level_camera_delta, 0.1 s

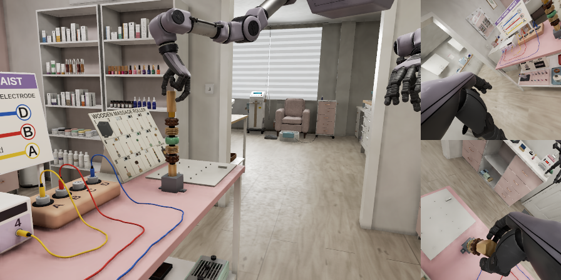R -132 37 1052, -37 93 6, 92 38 -13, 38, tips 15 20 124, 23 74 125, 5 73 126, -11 40 66, -27 38 59. L 493 43 769, -6 97 -24, 86 17 47, 96, tips 15 12 123, 26 -105 124, 5 -106 125, -16 -106 122, -40 -102 103. Base. Camera 1141, 0 18 98, 100 -1 0

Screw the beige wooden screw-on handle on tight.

R501500500500501500491t500505500i500497500m500494500r500500500l500500500 L500500500 B500500500
